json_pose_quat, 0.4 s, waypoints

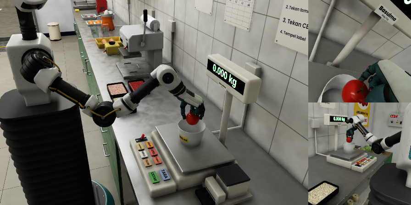R 605 -449 227, 5 -2 -100, 91 -41 5, 35, tips 15 12 124, 15 79 125, 7 45 63, -10 42 57, -22 42 52. Camera 154 -1272 819, 28 82 -49, 95 -32 0
{"arm": {"position": [0.605, -0.449, 0.227], "rotation": [0.020, 0.841, 0.541, 0.015], "gripper": 0.035, "thumb": [0.015, 0.012, 0.124], "index": [0.015, 0.079, 0.125], "middle": [0.007, 0.045, 0.063], "ring": [-0.010, 0.042, 0.057], "little": [-0.022, 0.042, 0.052]}}

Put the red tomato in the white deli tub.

{"arm": {"position": [0.605, -0.448, 0.191], "gripper": 0.020, "thumb": [0.015, 0.019, 0.124], "index": [0.015, 0.073, 0.125], "ring": [-0.010, 0.042, 0.056], "little": [-0.021, 0.041, 0.052]}}
